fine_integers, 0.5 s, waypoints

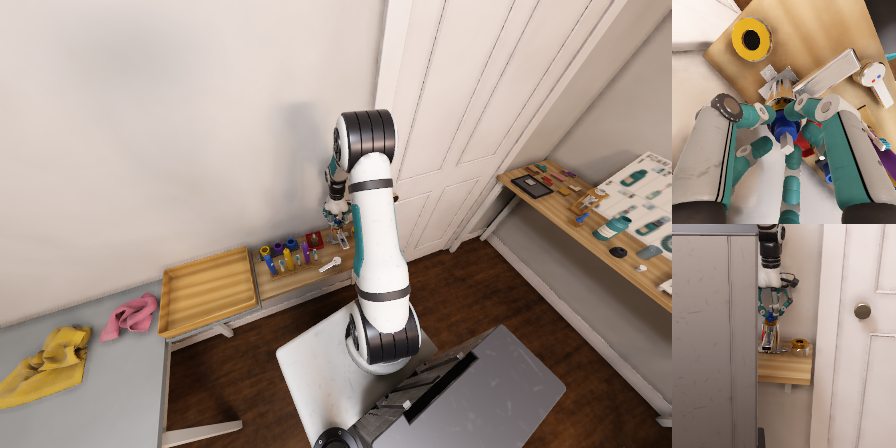R 551 -199 135, 0 -2 -100, 21 98 -2, 36, tips 0 -28 145, 22 -16 145, 23 11 144, -5 25 143, -23 -1 143. Camera 7 146 900, 53 -33 -78, -53 -85 0
55071,-19937,13466,-3281,-31240,329,3638,0,-2764,14483,2176,-1553,14488,2327,1110,14386,-453,2474,14282,-2345,-138,14336

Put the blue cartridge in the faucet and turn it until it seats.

55138,-19931,13309,-3291,-31266,37,4723,0,-3240,14622,2938,-962,14671,1822,2504,14674,-1759,2563,14584,-2995,-966,14689
